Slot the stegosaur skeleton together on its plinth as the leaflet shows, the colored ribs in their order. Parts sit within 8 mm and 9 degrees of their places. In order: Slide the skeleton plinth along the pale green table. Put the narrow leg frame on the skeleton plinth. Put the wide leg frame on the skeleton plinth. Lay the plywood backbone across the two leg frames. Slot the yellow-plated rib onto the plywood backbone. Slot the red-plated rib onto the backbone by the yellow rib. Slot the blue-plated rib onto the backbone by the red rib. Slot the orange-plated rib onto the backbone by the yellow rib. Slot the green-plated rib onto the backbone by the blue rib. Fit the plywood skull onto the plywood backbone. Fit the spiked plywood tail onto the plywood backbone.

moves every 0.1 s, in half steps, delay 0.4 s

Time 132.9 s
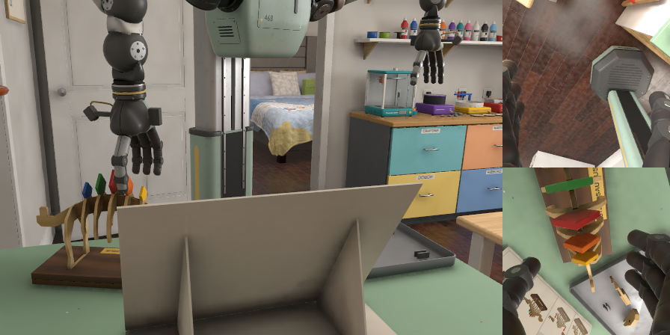C514 R448560454501600507520493598086t500444645i523547647m500547647r477547647e404447496 L634519597499600500431500427126t500576645i523426647m500426647r477426647e628432668

R601520515498512501500t500510500
R601520518498512501500t500505500i500499500m500499500r500499500
R603518518497512500500t500503500i500497500m500496500r500496500e570550460
R602518519497512500500i500499500m500499500r500499500
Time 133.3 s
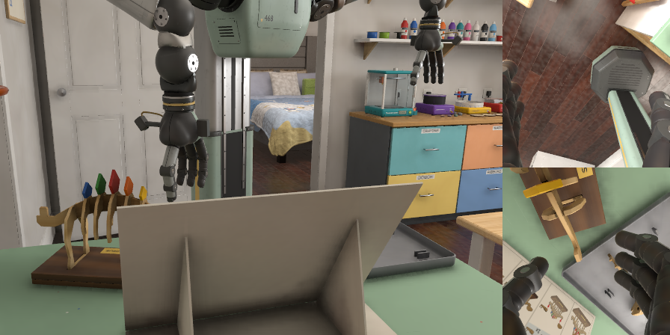C514 R470565456501600506529494595067t500453645i523537647m500537647r477537647e412458487 L634519597499600500431500427126t500576645i523426647m500426647r477426647e628432668

R599518519498512501500t500504500
R599520522498512501500t500505499i500498499m500498499r500498499
R601520525497512500500t500511498i500495499m500495499r500496499e591528471
R597520526497512500500t500502500i500501500m500501500r500501500e598516473
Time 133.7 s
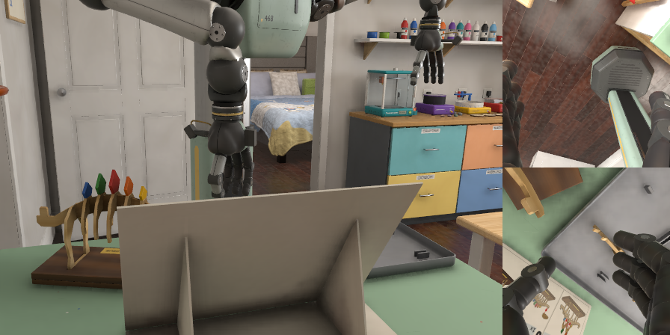C514 R492569460501600504538496592058t500459645i523535647m500534647r477534647e425469478 L634519597499600500431500427126t500576645i523426647m500426647r477426647e628432668

R599520525497512500500e603508477
R596522527498510501500e604512484
R597522529497510500500e603518492
R592526530497512500500e600514498
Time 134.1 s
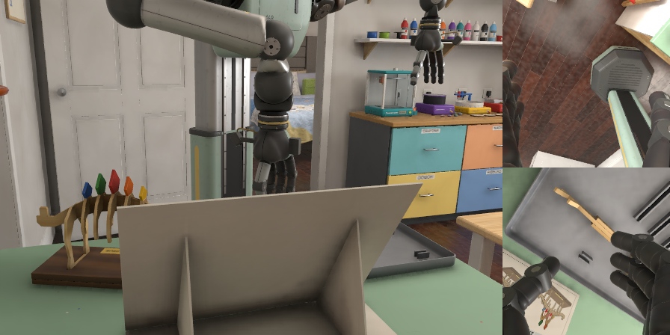C514 R514574465500600503546497589048t500465644i523532646m500531646r477532646e443478472 L634519597499600500431500427126t500576645i523426647m500426647r477426647e628432668

R584528529497510500500e595512504
R566528523499506498500
R547528518500504500500
R522526510
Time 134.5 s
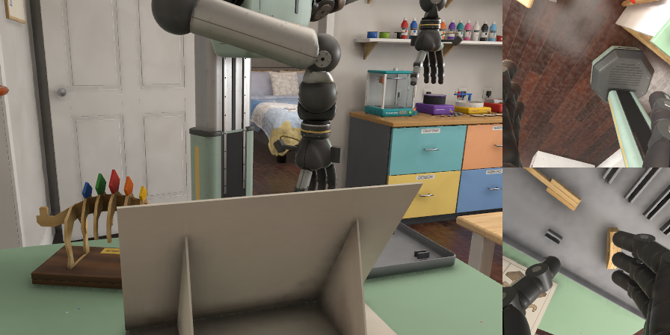C514 R536579470500600502554499584053t500464645i523534646m500534647r477534647e465481468 L634519597499600500431500427126t500576645i523426647m500426647r477426647e628432668

R505522503499500498500
R497512500
hold
hold
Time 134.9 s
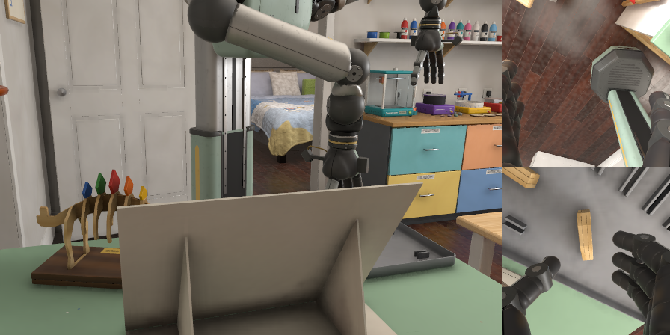C514 R549586475499600501558500582053t500464645i523534646m500534647r477534647e481484470 L634519598499600500431500427126t500576645i523426647m500426647r477426647e628432668

hold
hold
hold
R497498500
hold
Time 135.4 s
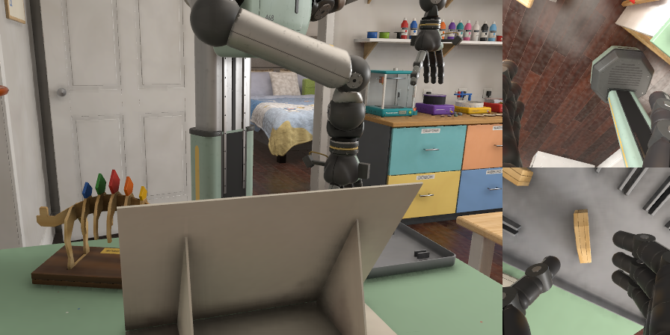C514 R549588475500600501558500582053t500464645i523534646m500534647r477534647e482486471 L634519598499600500431500427126t500576645i523426647m500426647r477426647e628432669

R497500500
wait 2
R498500501t500501500m500499500r500499500
R498510501t500504500i500496500m500496500r500496500
R499524498t500505500i500495500m500495500r500495500
R499536498t500505500m500495500r500495500
R500542500t500505500i500495500m500494500r500495500
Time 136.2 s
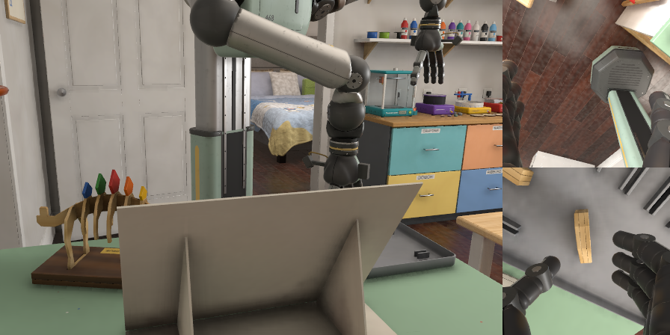C514 R549588475500600501558500582053t500464645i523534646m500534647r477534647e482486471 L634519598499600500431500427126t500576645i523426647m500426647r477426647e628432669

R498540501t500505500i500495500m500494500r500495500
R498536501t500505500i500495500m500494500r500495500
R498530501t500505500i500495500m500494500r500495500
R498524501t500505500i500495500m500494500r500495500
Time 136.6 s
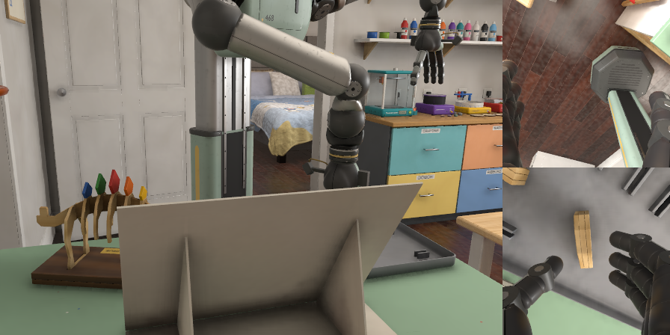C514 R549593474500600501558500582046t500467645i523531647m500530647r477530647e483488472 L634519598499600500431500427126t500576645i523426647m500426647r477426647e628432668

R497512500t500505500i500495500m500494500r500495500
Rt500505500i500495500m500494500r500495500
Rt500505500i500495500m500494500r500495500
Rt500505500i500495500m500494500r500495500
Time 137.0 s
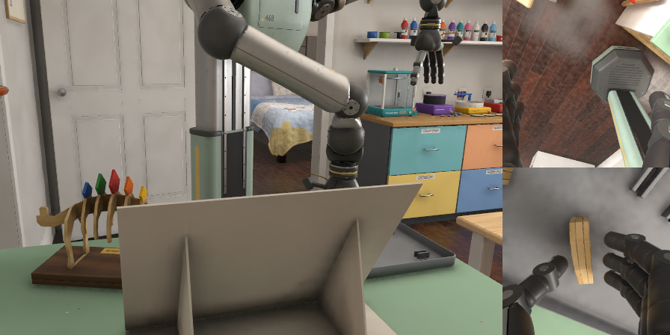C514 R549602475500600501558500582034t500472645i523525646m500524647r477525647e485492474 L634519598499600500431500427126t500576645i523426647m500426647r477426647e628432669

Rt500505500i500495500m500494500r500495500
Rt500505500i500495500m500494500r500495500
Rt500505500i500495500m500494500r500495500
Rt500500499i500495500m500499499r500494500
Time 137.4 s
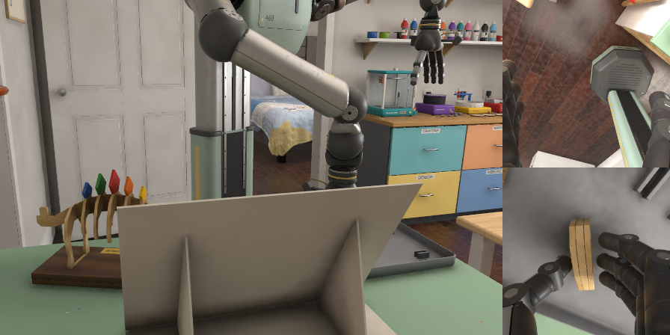C514 R549603474500600501557500582022t500478645i523520646m500517647r477519647e486493474 L634519598499600500431500427126t500576645i523426647m500426647r477426647e628432669

R498500501i500495500r500494500
Rt500505498i500499499m500495498r500498499
Rt500513496i500497498m500492498r500497498
Rt500519493i500495497m500490497r500495497
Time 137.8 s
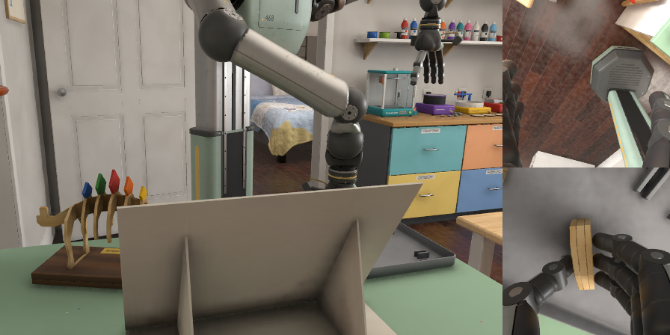C514 R549603474500600501557500582014t500481645i523514647m500513648r477514647e486493474 L634519598499600500431500427126t500576645i523426647m500426647r477426647e628432669

R498490501t500519493i500493498m500490497r500493497
R498476501t500517493i500493497m500489496
R493466498i500492497r500492497
R486466496
R472466492500498500500
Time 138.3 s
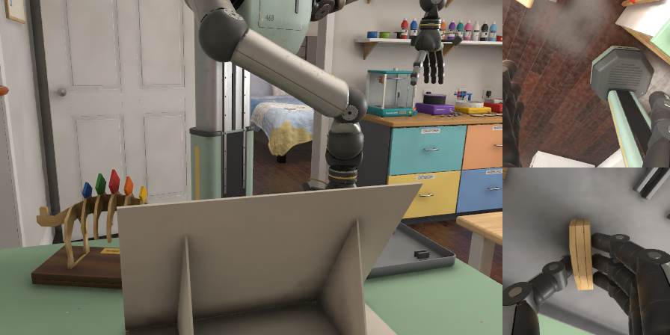C514 R549603474500600501558500582012t500482645i523513646m500511647r477512647e486493474 L634519598499600500431500427126t500576645i523426647m500426647r477426647e628432668

R454462486500496500500
R436454480500492500500
R419446474500488500500e425456482
R410446473500486500500
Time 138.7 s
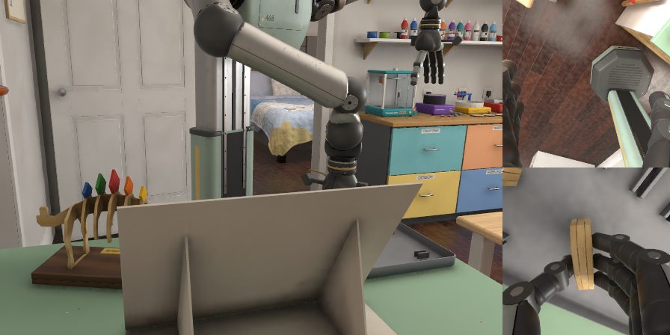C514 R548598474500600500557500582011t500483645i523513646m500511647r477512647e483490473 L634519598499600500431500427126t500576645i523426647m500426647r477426647e628432668

R407444476500484500500
R408446478501480502500
R408444478501474502500
R408448480501470502500t500515494m500488495
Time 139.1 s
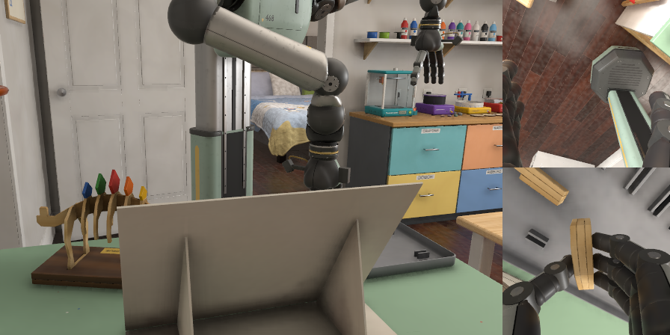C514 R536588470500600500553500585011t500483645i523513646m500511647r477512647e469483469 L634519598499600500431500427126t500576645i523426647m500426647r477426647e628432669

R408452480500466500500
R404458479500468500500
R403464474501472502500
R405470470501476502500
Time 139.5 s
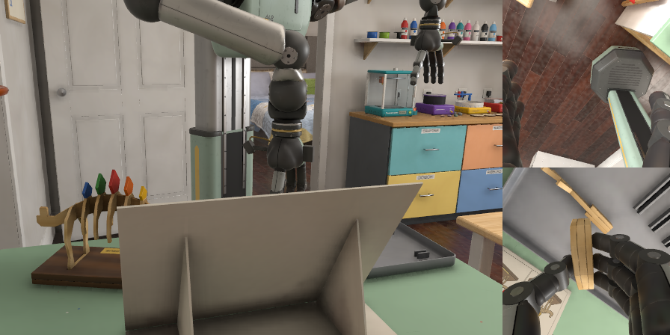C514 R516576464500600500539500592011t500483645i523513646m500511647r477512647e449474469 L634519598499600500431500427126t500576645i523426647m500426647r477426647e628432669

R415480470500482500500
R429488474500490500500
R446496480
R470506489
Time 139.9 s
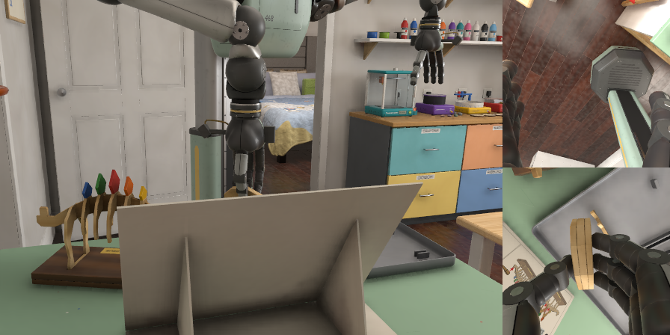C514 R495567459500600500516500599010t500483645i523513646m500511647r477512647e430466475 L634519597499600500431500427126t500576645i523426647m500426647r477426647e628432668

R486516496
R496516501498500501500
hold
hold
